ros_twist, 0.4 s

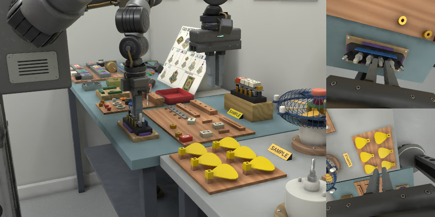R 450 -351 1073, 0 0 -100, -100 -7 0, 8. L 335 -27 917, 0 0 -100, 7 -100 0, 17. Base. Camera 69 -1175 1274, 28 92 -28, 95 -30 -3

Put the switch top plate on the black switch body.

right_twist: {linear: {x: 0.000, y: 0.000, z: 0.000}, angular: {x: 0.00, y: 0.00, z: 0.00}}
right_gripper: {position: 0.009}
left_twist: {linear: {x: 0.000, y: 0.002, z: 0.007}, angular: {x: 0.00, y: 0.00, z: 0.00}}
left_gripper: {position: 0.013}
cmd_vel: {linear: {x: 0.000, y: 0.000}, angular: {z: 0.000}}
